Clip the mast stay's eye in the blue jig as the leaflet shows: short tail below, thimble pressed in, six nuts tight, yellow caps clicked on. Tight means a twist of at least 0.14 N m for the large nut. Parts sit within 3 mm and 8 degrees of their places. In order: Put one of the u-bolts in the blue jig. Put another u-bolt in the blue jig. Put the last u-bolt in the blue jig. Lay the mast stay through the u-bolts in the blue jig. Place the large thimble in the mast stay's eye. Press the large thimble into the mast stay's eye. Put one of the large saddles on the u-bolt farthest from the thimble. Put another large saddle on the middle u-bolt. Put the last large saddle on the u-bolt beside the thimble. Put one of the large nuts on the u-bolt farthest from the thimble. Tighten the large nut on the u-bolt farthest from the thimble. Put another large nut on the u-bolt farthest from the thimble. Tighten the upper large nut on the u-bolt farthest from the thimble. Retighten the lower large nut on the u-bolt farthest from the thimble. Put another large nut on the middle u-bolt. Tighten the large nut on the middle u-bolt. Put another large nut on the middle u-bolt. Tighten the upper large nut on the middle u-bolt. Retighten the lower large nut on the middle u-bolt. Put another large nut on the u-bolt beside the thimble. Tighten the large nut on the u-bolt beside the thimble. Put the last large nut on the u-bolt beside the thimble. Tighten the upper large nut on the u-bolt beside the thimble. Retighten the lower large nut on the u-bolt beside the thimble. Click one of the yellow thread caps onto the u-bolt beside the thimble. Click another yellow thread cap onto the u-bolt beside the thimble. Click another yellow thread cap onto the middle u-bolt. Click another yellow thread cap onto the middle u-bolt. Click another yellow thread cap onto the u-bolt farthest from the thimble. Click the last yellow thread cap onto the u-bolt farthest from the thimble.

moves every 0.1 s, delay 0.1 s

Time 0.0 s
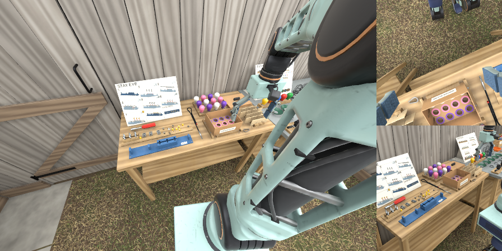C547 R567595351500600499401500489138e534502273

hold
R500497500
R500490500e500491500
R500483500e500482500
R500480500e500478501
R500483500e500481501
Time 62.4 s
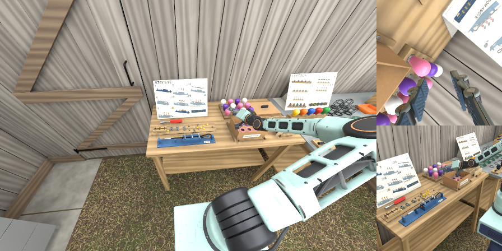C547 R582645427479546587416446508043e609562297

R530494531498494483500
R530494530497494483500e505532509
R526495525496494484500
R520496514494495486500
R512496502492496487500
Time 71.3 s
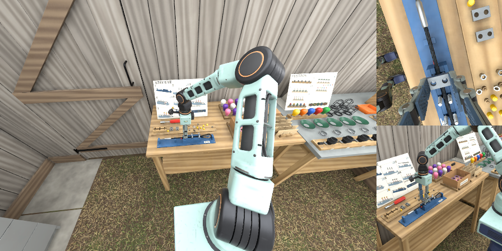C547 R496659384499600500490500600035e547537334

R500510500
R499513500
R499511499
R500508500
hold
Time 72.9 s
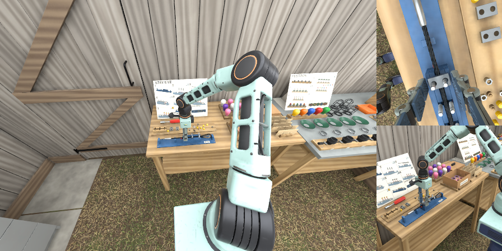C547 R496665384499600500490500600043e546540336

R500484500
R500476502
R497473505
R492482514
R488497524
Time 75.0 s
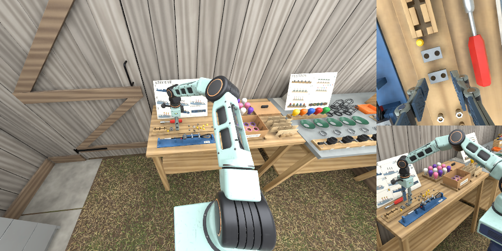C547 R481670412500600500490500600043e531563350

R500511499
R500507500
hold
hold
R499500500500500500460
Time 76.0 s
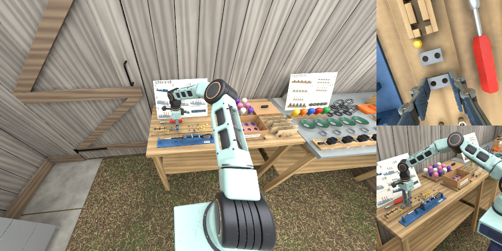C547 R481675412499600499490501600035e530565350

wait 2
R501489499
R504479496
R515475488
R526479479e527470487
R533479474500500500500e532467483
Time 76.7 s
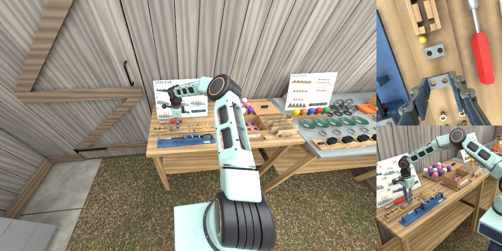C547 R483668409500600500490500600035e534558348

R535480472e530468480
R534481472e527470478
R534482473e525473477
R535482472e524473475
R533484473499500499500e522476475
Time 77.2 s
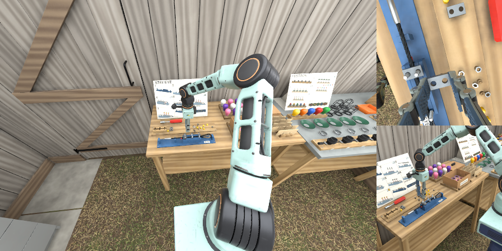C547 R502657395499600501490499600035e549540336

R523494482
R511506492
R503508498
hold
hold
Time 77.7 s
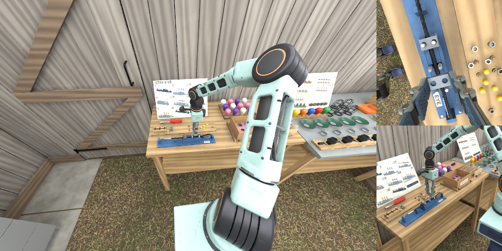C547 R512655386500600500490500600035e556534329

hold
R497501499500500501500
R493502498
R491505497500501501500
R491508497
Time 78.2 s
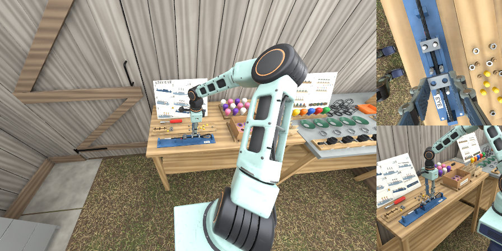C547 R510656386499600500490500600035e555535330

R495508499
R498506500
R500503500
hold
hold
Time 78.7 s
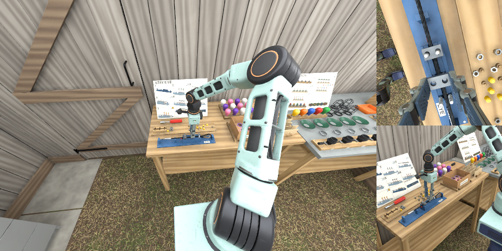C547 R508659385499600500491500600035e554536331

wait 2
R500503500
R500506500
R501510500
R501513500
R501512500
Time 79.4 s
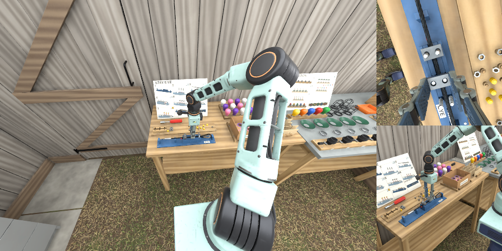C547 R508662385499600500491500600035e554538333

R501508500
R500504500
hold
hold
hold
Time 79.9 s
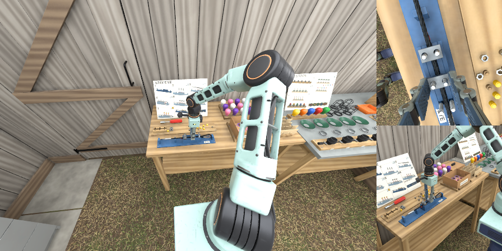C546 R508665385499600500491500600035e553539334

R501501500500500500510
R501501500500500500508
hold
hold
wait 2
R499492501
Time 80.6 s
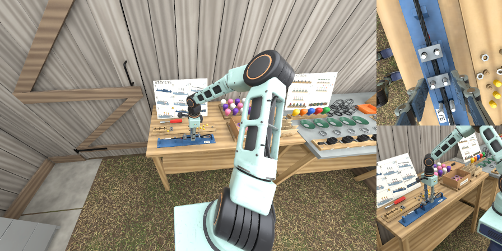C547 R508665385499600500491500600043e553539334

R499483501e505494494
R498475501
R495473504
R484482511
R473495517
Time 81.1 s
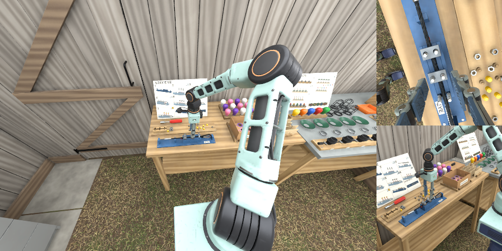C546 R506655387499600500491499600043e552535331

R465507523
R463513525e475527525
R462514526e473530524
R460515527501499500500e468531522
R460515527501499499500e466532519
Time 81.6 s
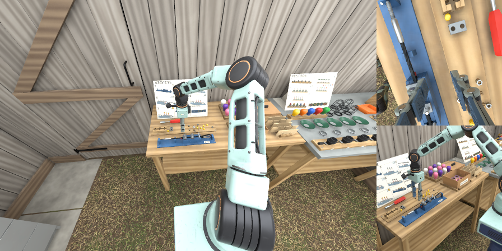C547 R487659400499600499491501600043e538549344

R462514525
R469515521
R477515516
R488510509
hold
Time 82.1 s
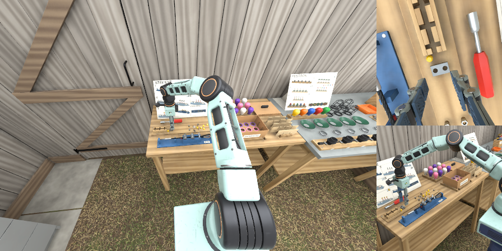C547 R470667411500600499490501600043e523564349

hold
hold
hold
hold
R499507499
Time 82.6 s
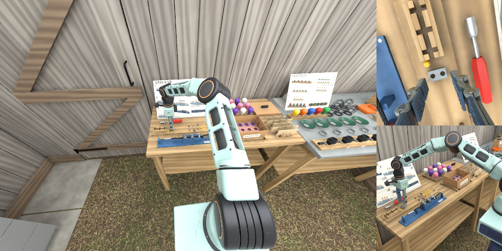C547 R470667411500600500490500600043e524563349

R498513499
R498516499
R499513500
R500510500
R500506500
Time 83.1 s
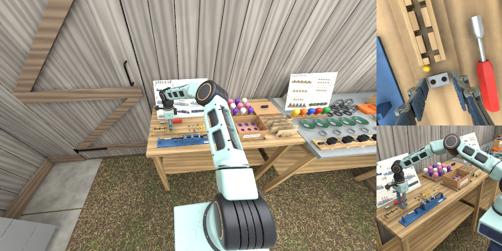C547 R470674411500600500490500600043e522566350

hold
hold
R500500500500500500460
R500500500500500500460
R500500500500500500460
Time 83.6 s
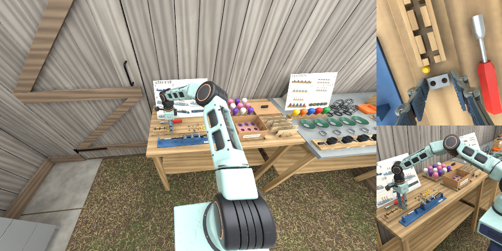C547 R470675411500600500490500600036e522567351

R500500500500500500464
hold
hold
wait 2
R500489500
R503478498
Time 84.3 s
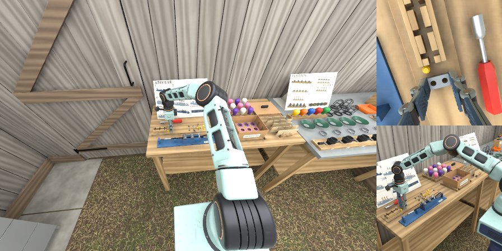C547 R470674410500600500490500600035e522567350

R517475492e520478494
R532479486
R543482483
R548484480
R549487479e538473483
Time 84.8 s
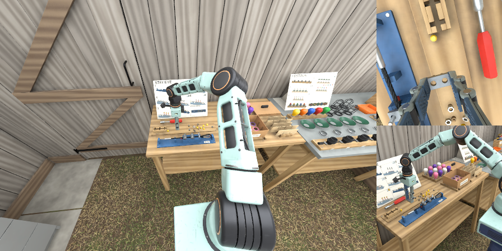C547 R487662403500600501490499600035e538550344

R549487479e537476481
R548487480e533477479
R549487479e532477476
R549487479e529479474
R547489481e526482475
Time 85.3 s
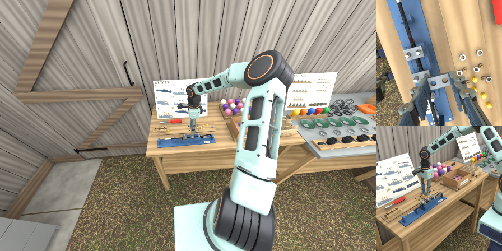C547 R511656393499600501490499600035e554539334

R533498486e518491484
R519507492e510499495
R508508497e503502500
Re500501501
hold
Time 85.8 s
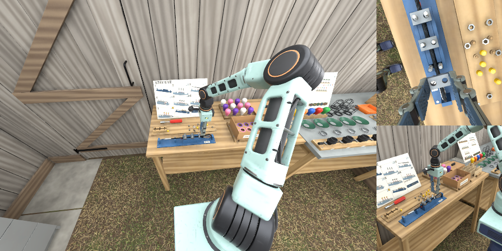C547 R524656387500600500490500600035e562534326

hold
R495500500
R491501499
R489503498
R490506498500500501500
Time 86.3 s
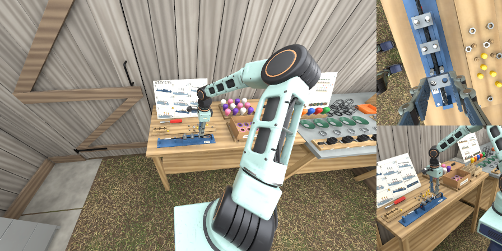C547 R521656387500600500490500600035e560534327

R494507498
R498506500
R500503500
hold
hold
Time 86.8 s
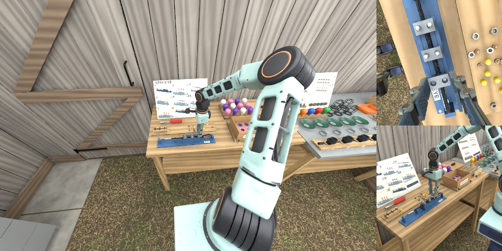C547 R519659386499600500490500600035e560535328

hold
R500503500
R500507500
R500511501e502507505
R500513501e503508506
R501511500
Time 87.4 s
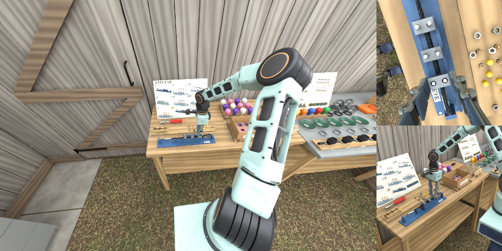C547 R519662386499600500490500600035e560538330

R500508500
hold
R500501500
hold
hold
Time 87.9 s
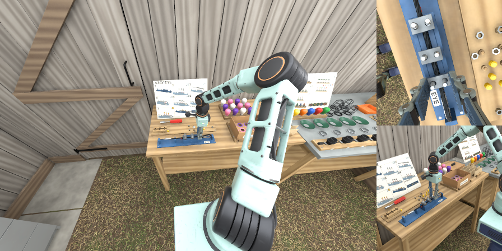C547 R519665386499600500490500600035e560539331

hold
R500500500500500500510
R500500500500500500508
hold
hold
hold
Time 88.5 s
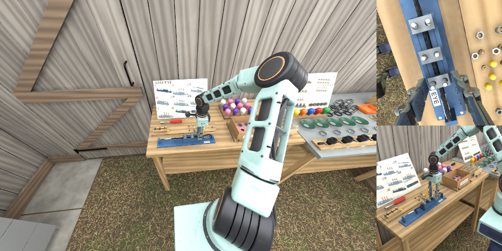C547 R520665386499600500490500600043e560539331

hold
R500492500
R500483500
R500473500
R499468502500499500500e502487487
R496474507500495500500
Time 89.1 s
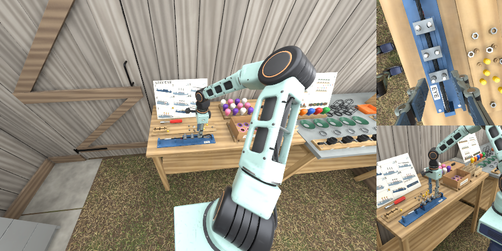C547 R519655387499600500490500599043e560534327

R492487513500492500476
R488503519499488500500
R485513524500485499500
R485518526500484499500
R483519527501482500500e491531525
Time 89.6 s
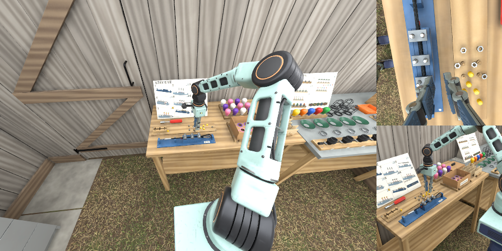C547 R514655396499600500469500595019e558539332

R484520527501483500500e491531522
R484520526501484499500e487531521
R487520522501486499500
R490518516501490500500
R496511508501495500500
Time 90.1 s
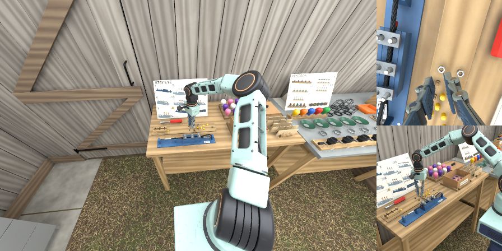C547 R506665409500600499443501582019e552556344

hold
hold
hold
hold
hold
R499509499
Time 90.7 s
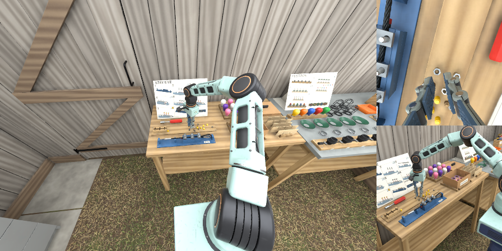C547 R505667410500600500441500581019e551559346

R499517498500500501500
R499518498
R501513499
R500506500
hold
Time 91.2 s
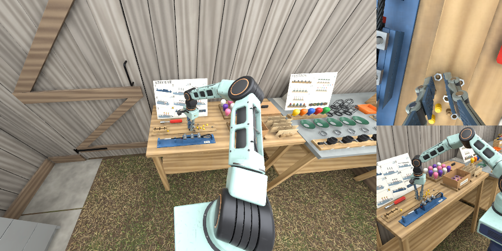C547 R505674410500600500441500581019e551562347

hold
R500500500500500500481
hold
hold
hold
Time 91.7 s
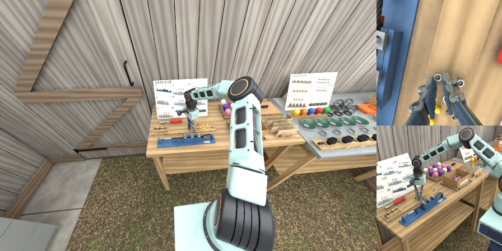C547 R505674410499600500441500581013e551562347

hold
hold
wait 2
R499490499500499500500
R498480497500496500500
R497480494500491500500
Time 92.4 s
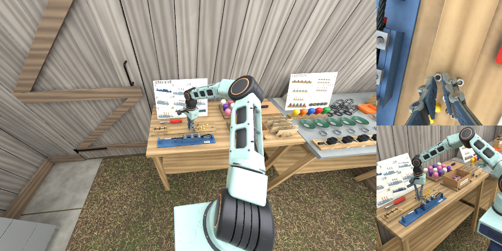C547 R505671409499600500440500580012e551561346

R495489491500486500500e506494496
R495492490500483499500e506496497
R494492489500482499500
R493491489500482500500
R494491489499482500500
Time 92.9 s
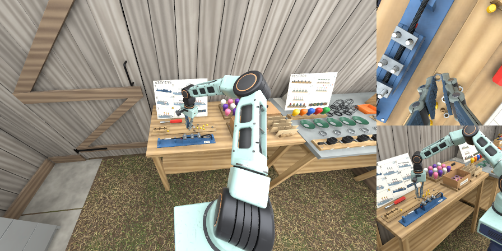C547 R502665404500600501418500557012e553555344

R495491489499483500500
R494492489500483500500
R494492489500482500500
R494491489500483500500e505497497
R494492489499483500500
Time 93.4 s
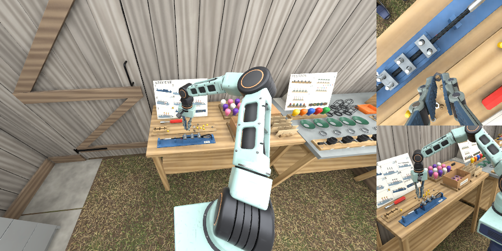C547 R498660398500600500404500527012e555552341

R494492489499482500500
R494492489500482500500
R494492489500483500500
R495497491500487500500
R496501494500490500500
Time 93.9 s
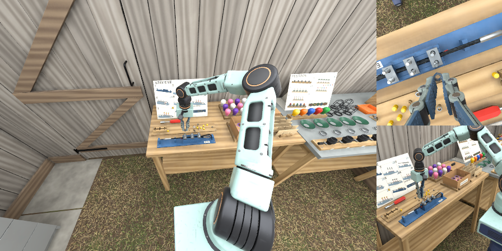C547 R495656393500600500400500497012e556549340

R498503497
hold
R500500500500500500500
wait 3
R501502496e503502500
R501503493500499500500
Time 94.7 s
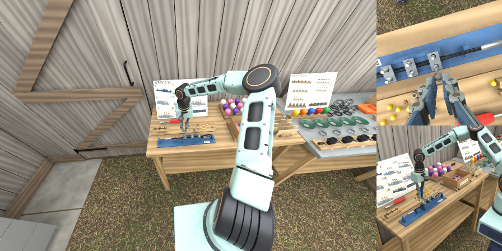C547 R495656391500600500400500490012e557550340

R501506494
R500507496
R500508498
R500506499
R500503500
